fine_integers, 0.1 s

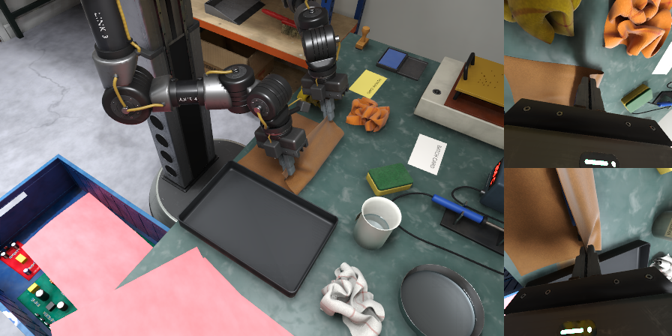R 413 -147 55, 30 1 -95, 95 -1 30, 2. L 410 73 59, 31 0 -95, 95 0 31, 2. Base. Camera 637 -634 741, -35 51 -79, 83 56 0
41317,-14700,5451,20658,20574,3371,193,40959,7275,5888,20590,20516,3264,191,0,0,0

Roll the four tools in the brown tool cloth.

40573,-14804,5099,19942,19948,4277,297,40327,7288,5165,20003,19837,4242,298,20,0,-2
